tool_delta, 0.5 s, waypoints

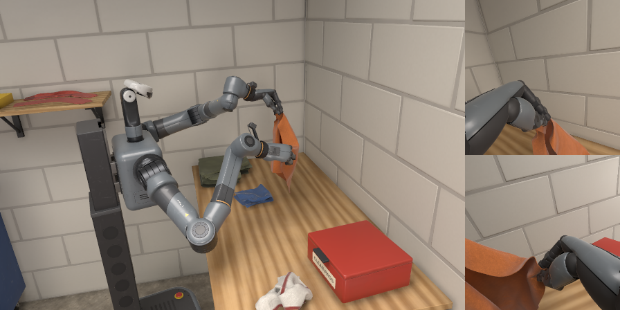R 181 542 1315, 35 60 72, 92 -7 -39, 0, tips 14 41 123, 24 49 125, 6 52 126, -13 47 121. L 170 394 1450, 57 81 -16, -61 28 -74, 0, tips 13 -43 124, 23 -45 123, 6 -54 126, -13 -48 121. Base. Camera 844, -2 37 93, 100 6 0

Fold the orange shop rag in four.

R498506456513482487500t510538478i498476487m500484491r499501500 L487519497485495517500t510460476i499520489m500517491r500500500 B500500500
